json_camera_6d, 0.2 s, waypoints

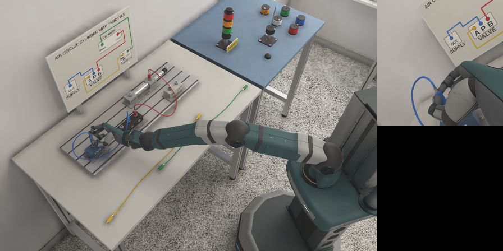R -393 58 1399, -88 44 -16, -46 -78 43, 2, tips 20 34 106, 19 57 108, 7 45 63. Base. Camera 2095, 0 -61 -79
{"arm": {"position": [-0.393, 0.058, 1.399], "rotation": [-0.059, -0.452, -0.890, -0.464, -0.777, 0.425], "gripper": 0.002, "thumb": [0.020, 0.034, 0.106], "index": [0.019, 0.057, 0.108], "middle": [0.007, 0.045, 0.063]}, "base": [0.000, 0.000, 0.000]}

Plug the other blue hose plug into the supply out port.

{"arm": {"position": [-0.393, 0.060, 1.402], "rotation": [-0.042, -0.397, -0.917, -0.461, -0.806, 0.371], "gripper": 0.000, "thumb": [0.021, 0.044, 0.101], "index": [0.020, 0.046, 0.102], "middle": [0.007, 0.045, 0.063]}, "base": [0.000, 0.000, 0.000]}
